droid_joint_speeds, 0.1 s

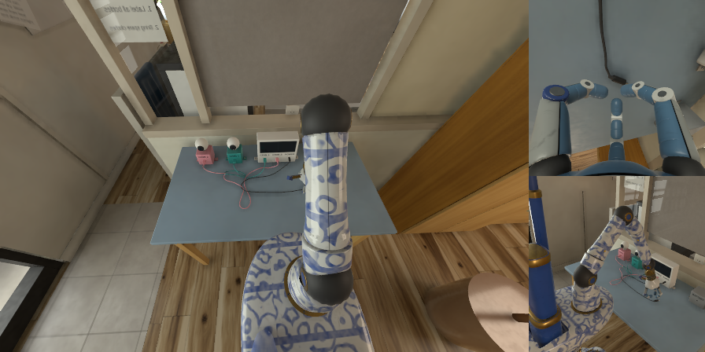R joints -3 38 -18 122 42 7 -22, 495 -114 52, 25 -14 -96, 84 -45 29, 18, tips 0 -22 133, 13 7 141, -13 7 141. Torso joints 491. Base. Camera 14 144 786, 60 -5 -80, -9 -100 0

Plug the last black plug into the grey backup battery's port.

[0.00, 0.00, 0.00, 0.00, 0.00, 0.00, 0.00, 0.83, 0.000, 0.000, 0.000, 0.014, 0.010, 0.009, -0.014, 0.011, 0.008, 0.000, 0.000, 0.000, 0.00]
